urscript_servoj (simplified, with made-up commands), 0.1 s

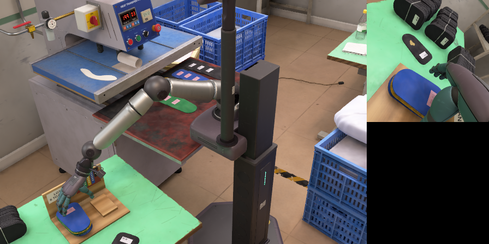R joints -73 68 -5 56 36 23 -43, 264 696 104, 0 1 -100, 7 100 1, 96, tips 15 -18 120, 21 111 121, 4 112 123, -13 112 119, -28 109 99. Torso joints 722. Base. Camera -865 1188 1296, 58 -57 -58, -72 -69 -5
servoj([-1.2660, 1.1879, -0.0918, 0.9811, 0.6247, 0.3939, -0.7477])
rq_move(0)
set_thumb([0.015, -0.018, 0.120])
set_index([0.021, 0.111, 0.121])
set_middle([0.004, 0.112, 0.123])
set_ring([-0.013, 0.112, 0.119])
set_little([-0.028, 0.109, 0.099])
set_torso([0.722])
set_base([0.000, 0.000, 0.0000])

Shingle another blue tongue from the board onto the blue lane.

servoj([-1.2718, 1.3416, -0.1012, 0.7804, 0.6140, 0.4249, -0.7194])
set_index([0.021, 0.112, 0.121])
